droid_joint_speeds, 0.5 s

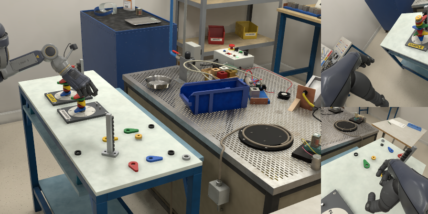R joints -30 54 79 99 -83 -70 78, 410 -485 150, 31 -26 -92, -64 -77 0, 27, tips 16 17 106, 16 76 108, 6 43 74, -10 40 66, -22 40 58. L joints 7 105 -81 89 -112 94 -100, 492 -49 342, 0 0 -100, -100 0 0, 96, tips 15 12 123, 21 -106 124, 4 -106 125, -13 -107 122, -28 -104 102. Torso joints 648. Base. Camera -1335 -691 886, 91 -5 -41, -5 -100 2

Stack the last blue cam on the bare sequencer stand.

[0.55, 0.12, -0.02, 0.08, -0.05, 0.00, -0.13, 0.71, 0.000, 0.000, 0.000, 0.000, 0.000, 0.000, 0.000, 0.000, 0.000, 0.000, 0.000, 0.002, 0.000, 0.001, 0.002, 0.00, 0.00, 0.00, 0.00, 0.00, 0.00, 0.00, 0.00, 0.000, 0.000, 0.000, 0.000, 0.000, 0.000, 0.000, 0.000, 0.000, 0.000, 0.000, 0.000, 0.000, 0.000, 0.000, 0.000, 0.000, 0.000, 0.000]
